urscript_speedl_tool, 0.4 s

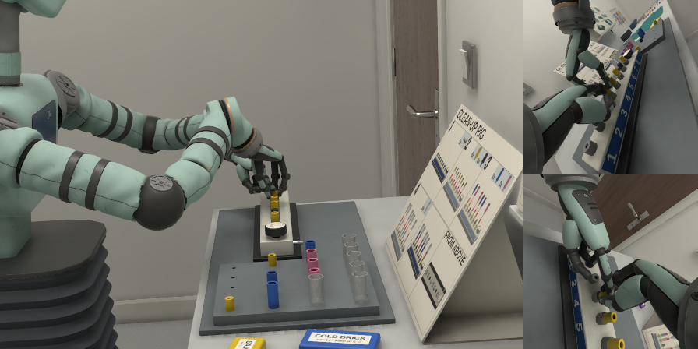R -12 492 1703, 9 100 -2, 77 -6 64, 5, tips 12 29 104, 20 45 105, 5 49 105. L -42 522 1760, 19 95 -24, -61 31 73, 0, tips 28 -65 80, 26 -114 88, 5 -34 53. Base. Camera 576, -2 26 97, 100 7 0

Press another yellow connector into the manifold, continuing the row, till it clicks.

speedl(in_tool([0.001, 0.002, 0.004, 0.00, 0.00, 0.00]), a=5) # right
rq_move(255) # right
set_thumb([0.000, 0.000, 0.000]) # right
set_index([0.000, 0.000, 0.000]) # right
set_middle([0.000, 0.000, 0.000]) # right
speedl(in_tool([-0.002, 0.010, 0.015, 0.00, 0.00, 0.00]), a=5) # left
rq_move(255) # left
set_thumb([0.000, 0.000, 0.000]) # left
set_index([-0.003, 0.028, 0.007]) # left
set_middle([0.000, 0.000, 0.000]) # left
set_base([0.000, 0.000, 0.000])
